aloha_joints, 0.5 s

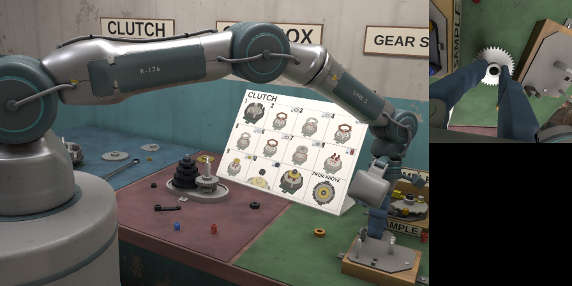R joints 27 74 46 -5 64 -128, 669 -349 29, -11 -3 -99, -97 -23 11, 26. Torso joints 261. Base. Camera -215 -680 497, 69 66 -29, 70 -71 2
[0.474, 1.299, 0.810, -0.085, 1.114, -2.234, 0.29, 0.261, 0.000, 0.000, 0.000]

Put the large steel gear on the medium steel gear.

[0.474, 1.147, 0.848, -0.080, 1.230, -2.237, 0.00, 0.261, 0.000, 0.000, 0.000]
